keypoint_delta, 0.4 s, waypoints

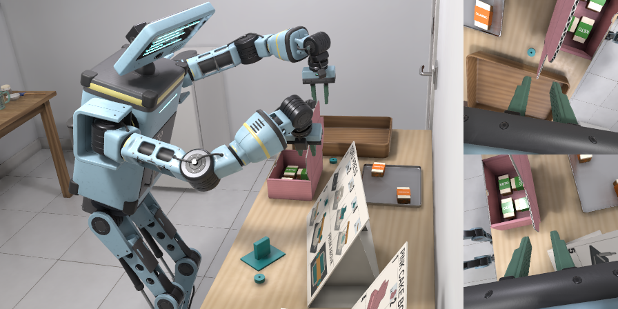R 152 747 1521, 16 85 50, 96 -1 -29, 30. L 242 711 1847, 3 100 5, -97 2 23, 30. Base. Camera 974, -5 43 90, 99 11 0

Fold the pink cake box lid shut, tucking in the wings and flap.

R500500500 L500513487500499508499501502 B500500500
